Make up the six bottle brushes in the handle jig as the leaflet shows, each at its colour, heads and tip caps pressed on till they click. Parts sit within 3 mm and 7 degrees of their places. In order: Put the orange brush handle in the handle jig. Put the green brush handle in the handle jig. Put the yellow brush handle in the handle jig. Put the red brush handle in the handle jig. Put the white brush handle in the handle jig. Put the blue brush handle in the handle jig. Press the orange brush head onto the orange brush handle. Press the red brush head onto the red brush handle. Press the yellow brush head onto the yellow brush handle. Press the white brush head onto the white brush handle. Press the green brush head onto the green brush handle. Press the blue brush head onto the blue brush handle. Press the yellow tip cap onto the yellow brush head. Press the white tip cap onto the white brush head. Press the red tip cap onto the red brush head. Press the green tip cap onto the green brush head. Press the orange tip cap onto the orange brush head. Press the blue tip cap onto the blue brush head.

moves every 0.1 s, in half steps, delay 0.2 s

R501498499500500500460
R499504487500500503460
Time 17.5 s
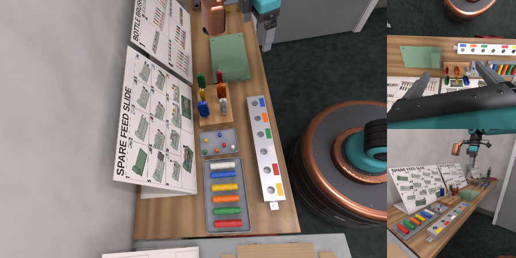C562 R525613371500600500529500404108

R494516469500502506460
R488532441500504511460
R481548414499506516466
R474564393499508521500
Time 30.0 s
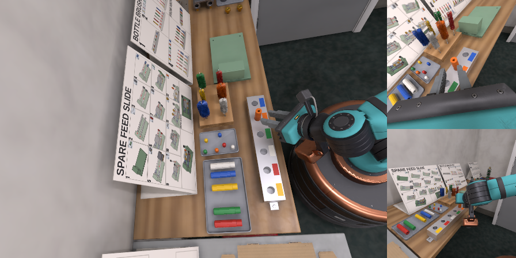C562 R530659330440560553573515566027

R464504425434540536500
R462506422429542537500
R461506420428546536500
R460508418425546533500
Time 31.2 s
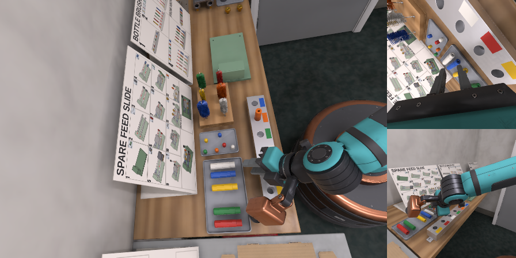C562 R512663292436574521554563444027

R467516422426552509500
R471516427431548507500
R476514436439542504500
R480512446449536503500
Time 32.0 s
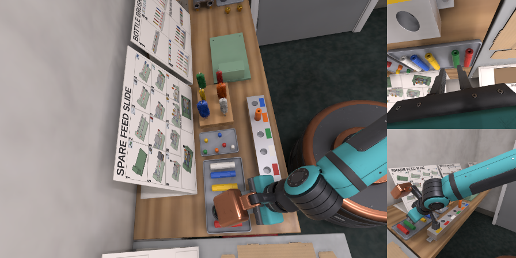C562 R502669269436577500507505400027

hold
hold
R501500501
R497514503
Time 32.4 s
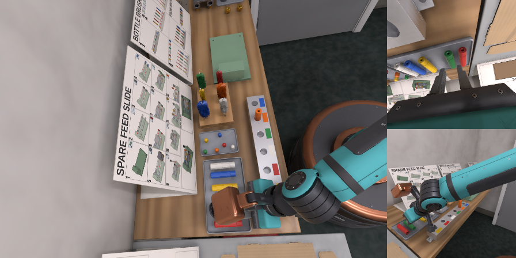C562 R501669268436577498503500400027

R494532503
R492542503
R493542501
R494534500
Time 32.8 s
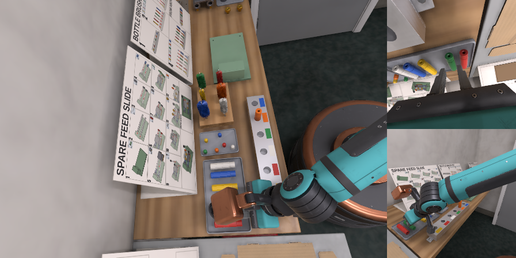C562 R500674268436577498503500400027

R497526500
R497514500
R501506501
R501500501
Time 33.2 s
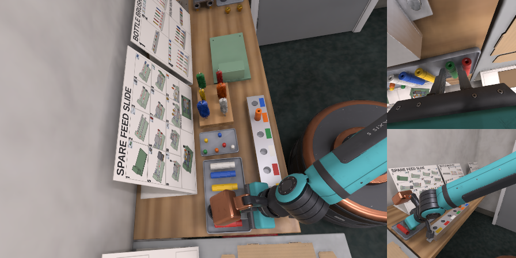C562 R499679268436577498503500400027

hold
hold
R501498501500500500473
hold
hold
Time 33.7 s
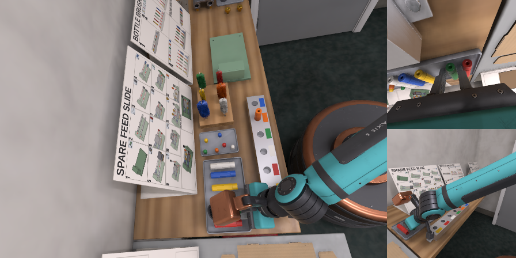C562 R499679268436577498503500400020

hold
R501486501
R501468501
R501448501
R501438501501500501500
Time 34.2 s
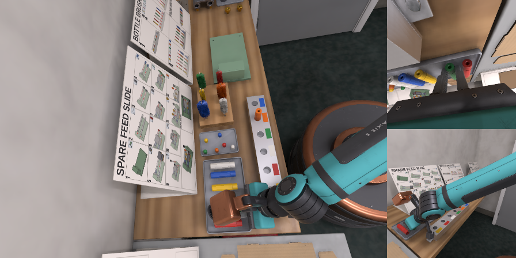C562 R499678268436577498503500400019

R506442506507496501500
R509452514514490500500
R513462524524480498500
R516470535534472500500
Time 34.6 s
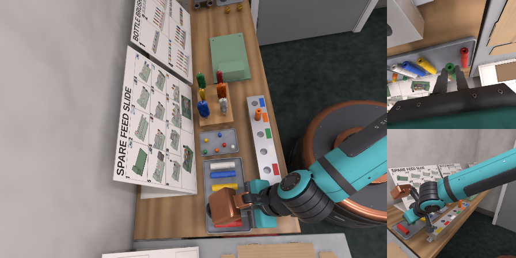C562 R500668269436577500505504400019

R521474547545464497500
R529476556558456496500
R533476566566450493500
R534478571571446488500
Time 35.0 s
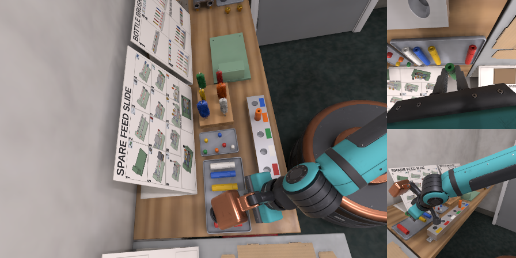C562 R502664274436577504521523405019

R534478573572444487500
R536478572572444484500
R537478573572444481500
R537478573573444480500
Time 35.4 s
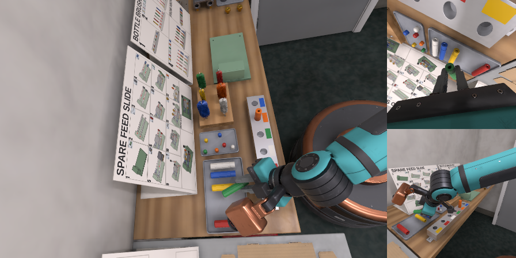C562 R508661286437576516551555434019

R536478572573446477500
R536478572573446474500
R536480572571446471500
R536480572571448469500
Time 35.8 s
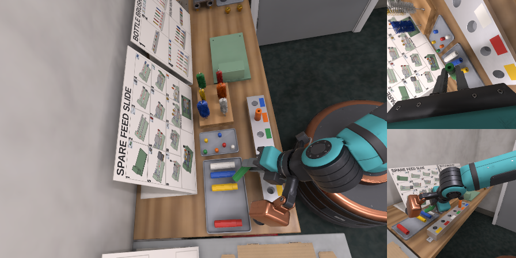C562 R514658298439574528572567482019

R536480572569448467500
R534480571569450467500
R533482566565454466500
R530484561558460467500
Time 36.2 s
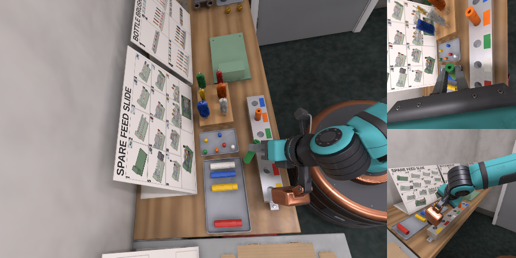C562 R520654312441570540580546538019

R526488551548466472500
R521492541540472477500
R519498532532480481500
R516504527527484484500
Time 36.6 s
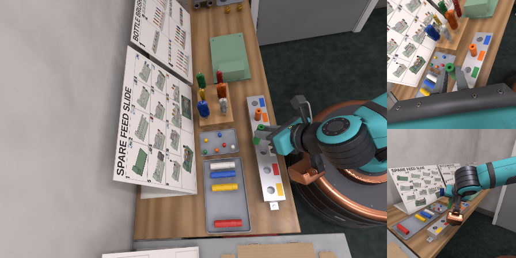C562 R524652321443566548574516566019

R511514520518488487500
R507524513511492491500
R504526507
hold
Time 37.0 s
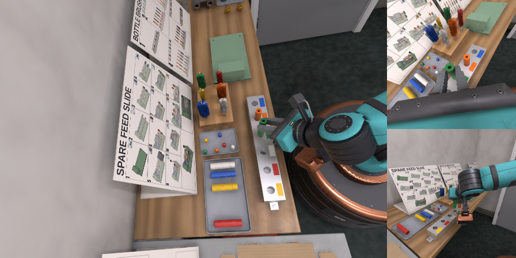C562 R526654325444564552569502572019

R501508501
R503500500500500500500
hold
hold
